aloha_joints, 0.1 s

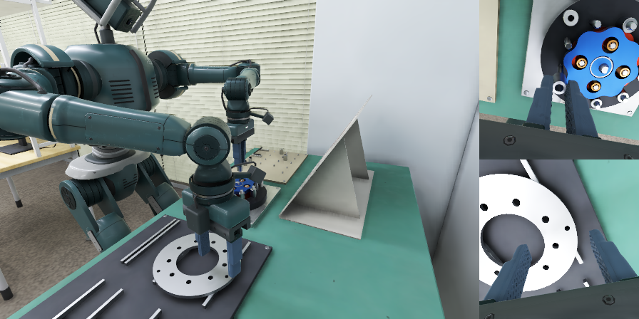R joints 87 38 -99 66 -87 79 -47, 576 -284 54, 0 0 -100, 97 -26 0, 65. L joints 89 23 -94 97 -91 85 74, 444 51 91, -1 0 -100, 0 -100 0, 15. Torso joints 365. Base. Camera 780 -574 363, -44 82 -35, 89 46 -3
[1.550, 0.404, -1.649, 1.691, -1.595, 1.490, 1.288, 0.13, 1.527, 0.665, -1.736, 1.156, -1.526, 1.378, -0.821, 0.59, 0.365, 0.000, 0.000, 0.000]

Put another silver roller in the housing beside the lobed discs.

[1.546, 0.399, -1.650, 1.689, -1.599, 1.486, 1.290, 0.07, 1.526, 0.665, -1.736, 1.156, -1.525, 1.378, -0.821, 0.59, 0.365, 0.000, 0.000, 0.000]
